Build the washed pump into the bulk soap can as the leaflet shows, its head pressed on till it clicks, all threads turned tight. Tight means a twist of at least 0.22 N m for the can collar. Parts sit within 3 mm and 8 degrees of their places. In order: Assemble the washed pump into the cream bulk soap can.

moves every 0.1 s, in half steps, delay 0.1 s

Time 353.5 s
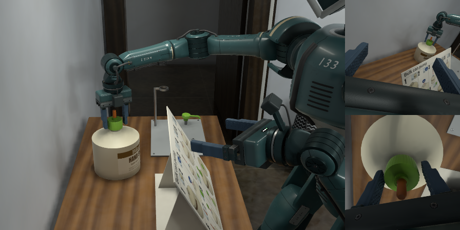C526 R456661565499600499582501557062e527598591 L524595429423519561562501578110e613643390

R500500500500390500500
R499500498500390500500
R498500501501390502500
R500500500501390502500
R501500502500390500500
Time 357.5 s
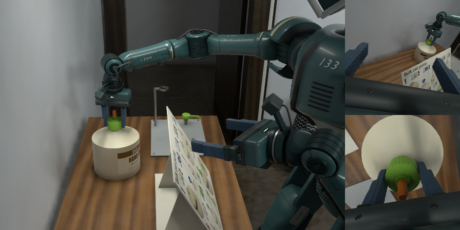C526 R456661565499600499402499522049e527598590 L524595429423519561562501578110e613643390

R503518500499596498500
R503516500499598498500
R503516500499598498500
R503516500499598498500
R503516500499594498500
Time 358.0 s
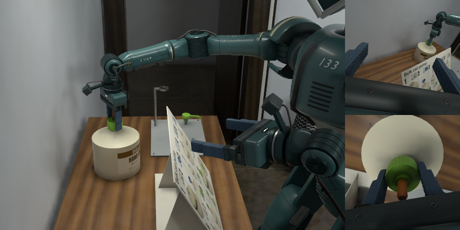C526 R456661565499600500454500589049e527598590 L524595429423519561562501578110e613643390

R504516499497590500500
R504514499497580500500
R504514499499568498500
R504514499499556498500
R504514499499544498500
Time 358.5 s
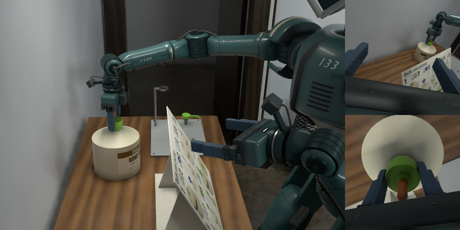C526 R456661565499600500525500597050e527599590 L524595429423519561562501578110e613643390

R503514497499534498500
R503514497497526500500
R503514497497520500500
R503514497499516498500
R503514497497512500500
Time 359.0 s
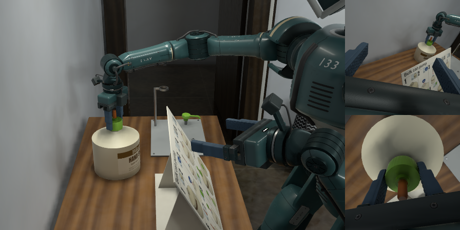C526 R456661566499600500549501587049e527599590 L524595429423519561562501578110e613643390

hold
hold
hold
R503514497497504500500
hold
R503514497497506500500
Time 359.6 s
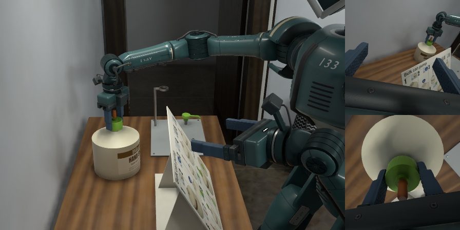C526 R456661566499600500552501585049e527599590 L524595429423519561562501578110e613643390

hold
R503514497499506498500
hold
hold
R498502501500500500500
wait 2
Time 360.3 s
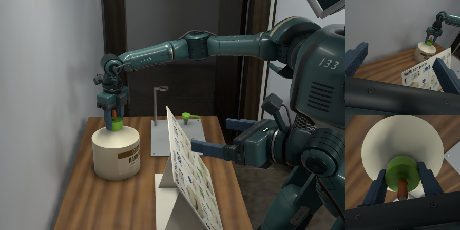C526 R456661566499600500554501584049e527599590 L524595429423519561562501578110e613643390

hold
R500500500
hold
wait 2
R500500500500500500513
hold
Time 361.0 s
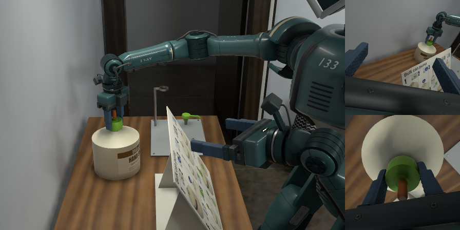C526 R456661566499600500554501584049e527599590 L524595429423519561562501578110e613643390

hold
hold
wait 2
R502490499499502498500
R504474499
R505444503501500504500
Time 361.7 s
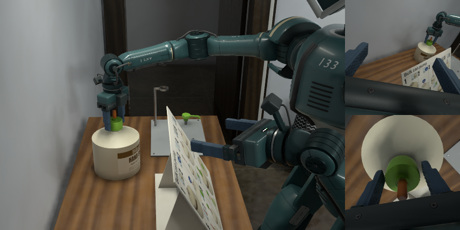C526 R456661566499600500554501584062e527599590 L524595429423519561562501578110e613643390

R509418511505496509500
R517406523506494510500
R530408535506494510492
R544424552506494510500
R558444564506494510500
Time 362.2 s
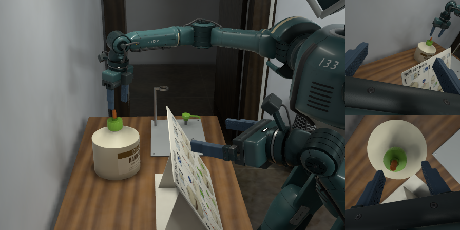C526 R460641570492600503552501586058e532591600 L524595429423519561562501578110e613643390

R565472573506494510500
R571494576506494510500
R572514578506494510500
R571524576506494510500
R571532576505494509500
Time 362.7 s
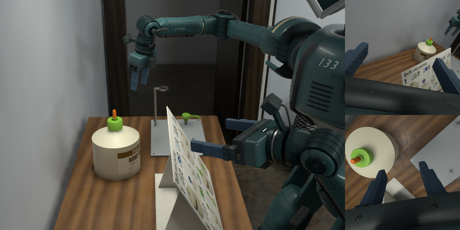C526 R477634589480598509547501588054e553588619 L524595429423519561562501578110e613643390

R569538575505494509500
R567544572505494512500
R566546570505494512500
R564548569505494512500e598486519
R563550570505494512500e593488510
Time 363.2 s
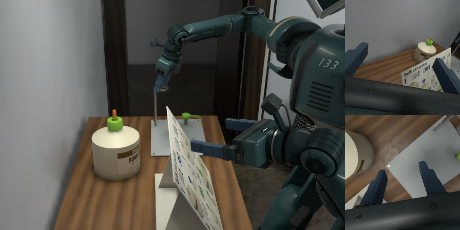C526 R495644608470594513542501591054e580586630 L524595429423519561562501578110e613643390

R561552569505494512500e585486504
R561556569505494512500e581484499
R560558567505496512500
R560560567505496512500
R556560565506494513500
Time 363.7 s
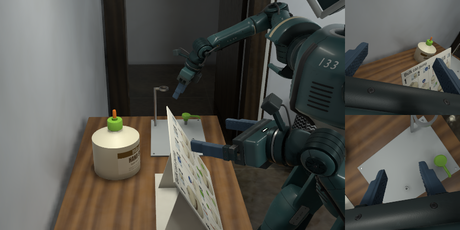C526 R513661628458589516537500593054e605581630 L524595429423519561562501578110e613643390

R555562564505494515500
R548562559503494513500
R539558551503496510500
R524546534502498506500
R511534519
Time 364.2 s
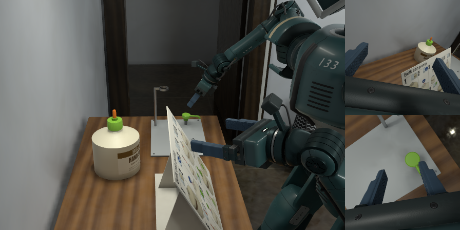C526 R525675642448584517532500595054e611581629 L524595429423519561562501578110e613643390

R502518509
hold
R500500500500500500500
hold
R498502501
R493510504
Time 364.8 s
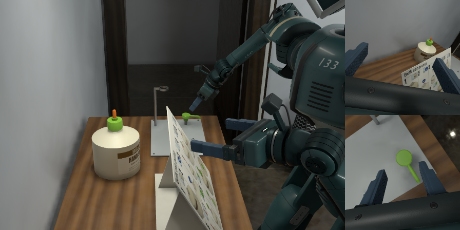C526 R526680645447583517532500595054e610583630 L524595429423519561562501578110e613643390

R484522506
R477532510
R474538512
R475534511
R478530508
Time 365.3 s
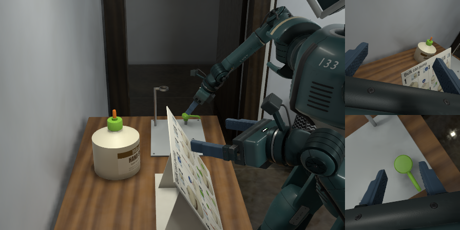C526 R522686647447583517532501595054e603587631 L524595429423519561562501578110e613643390

R484524506
R488520505
R493512504
hold
hold
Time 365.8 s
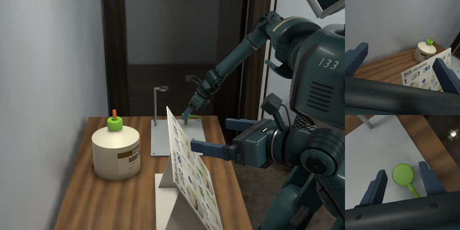C526 R518692649447583517532501595054e597591631 L524595429423519561562501578110e613643390

hold
R500500500501498502460
R500500500501498502460
R500500500500500500460
R502500499499500498460
R500500500500500500463
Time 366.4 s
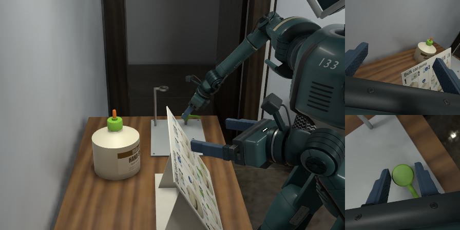C526 R517692649447583517531500595037e597591631 L524595429423519561562501578110e613643390

hold
hold
hold
R500482500
R499462496
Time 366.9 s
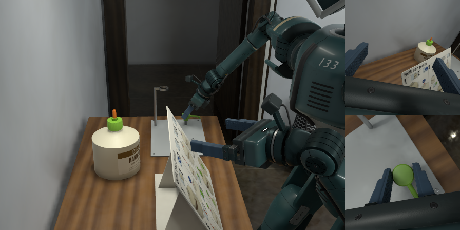C526 R517692649447583517531500595034e597591631 L524595429423519561562501578110e613643390

R489442481500502500500
R476430463500506500500
R463428445500508497500
R454432431500508497500
R449438422499510498500
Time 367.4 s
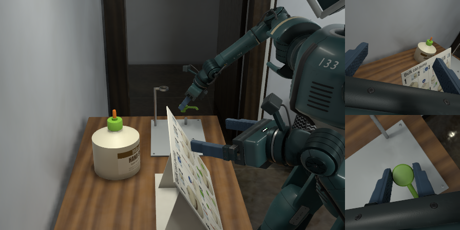C526 R513677641448583519534500594034e602587631 L524595429423519561562501578110e613643390

R447442419499510498500
R447446416500510500500
R446450415500510500500
R446452415500510497500
R446454415500510497500
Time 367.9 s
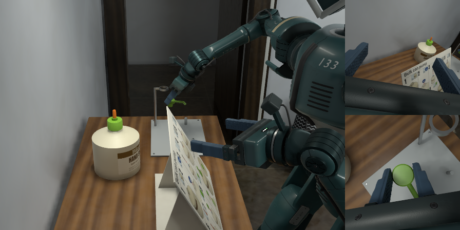C526 R498661618451584524544500590034e588589631 L524595429423519561562501578110e613643390

R446456415500510497500
R444456413499510498500
R444458413499510498500
R446460412500510500500
R443460412502510499500e399484453 Le500500500
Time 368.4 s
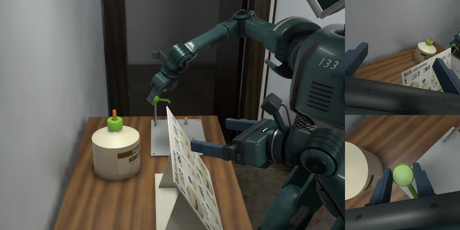C526 R485650597455585527551500586034e568589627 L524595429423519561562501578110e613643390

R443462412500510497500e402476444
R442462410500510500500
R444468411500510500500
R447476414500510500500
R451484421499510498500
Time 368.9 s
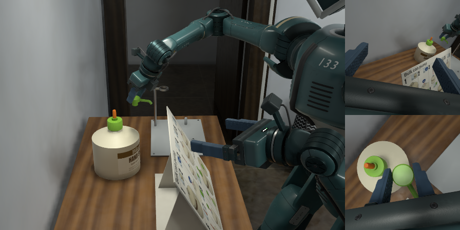C526 R470640574459586531559499581034e543584611 L524595429423519561562501578110e613643390

R465498443
R480510467
R491510487
hold
hold
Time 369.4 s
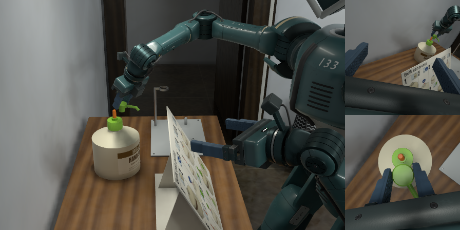C526 R462639561461586532563499578034e532584599 L524595429423519561562501578110e613643390

hold
R488500510
R474502519500502500500
R468504525
R470506523
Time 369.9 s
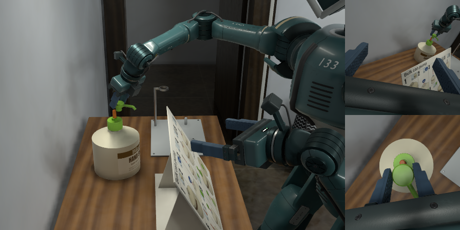C526 R458640563461586533563499577034e532584599 L524595429423519561562501578110e613643390

R480508517501500502500
R489512509
R497514503
R498516501
R500518500
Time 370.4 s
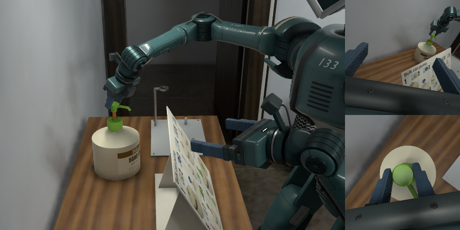C526 R455642566461586533564499577034e531585598 L524595429423519561562501578110e613643390

R501522502
R501526502
R501530502
hold
hold
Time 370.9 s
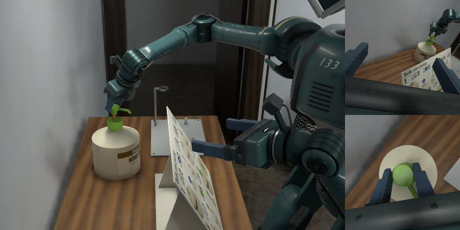C526 R454644566460585534564500577034e531586598 L524595429423519561562501578110e613643390

R501512502
R501502502
R500492500
R500480500
R500474500
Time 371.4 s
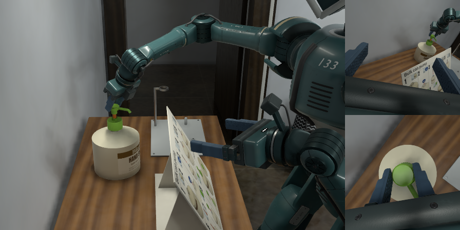C526 R454643566461586533563499577034e531586598 L524595429423519561562501578110e613643390

R500478500e499486498
hold
R500496500
hold
hold
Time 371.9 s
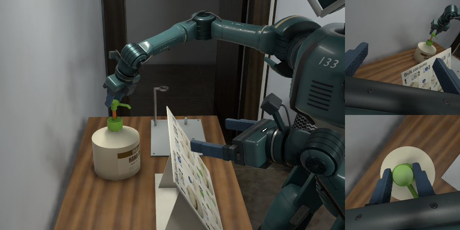C526 R455640566461586533563499577034e531584598 L524595429423519561562501578110e613643390

R500506500
R500514500
R502522499
R500522500500500500518
R500514500
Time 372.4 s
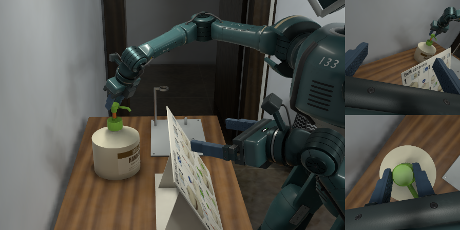C526 R455643566461586533564499577034e531585598 L524595429423519561562501578110e613643390

hold
hold
R502498499
R506486495
R511468491
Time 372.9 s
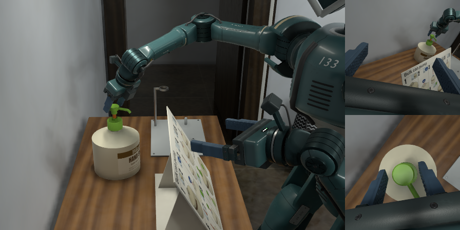C526 R455643566461586533563499577052e531585598 L524595429423519561562501578110e613643390

R518444484
R523426480
R518416484
R514420488
R508438493e502472496
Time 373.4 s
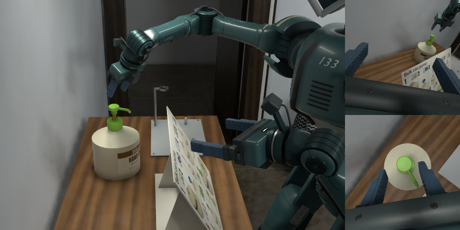C526 R459627562460586533563500577052e532580599 L524595429423519561562501578110e613643390

R505460496
R502480499
R500494500
hold
hold
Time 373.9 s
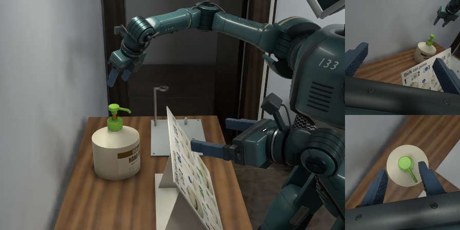C526 R460619561461586533563499577052e532576599 L524595429423519561562501578110e613643390

hold
hold
hold
hold
hold
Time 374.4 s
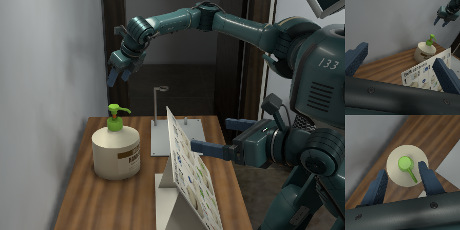C526 R460619561461586533563499577052e532576599 L524595429423519561562501578110e613643390

hold
hold
hold
hold
hold
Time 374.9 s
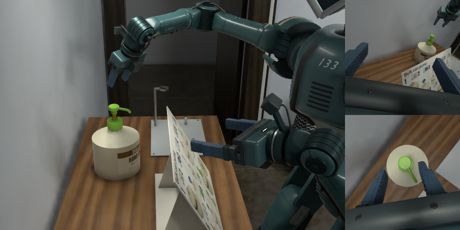C526 R460619561461586533563499577052e532576599 L524595429423519561562501578110e613643390

done
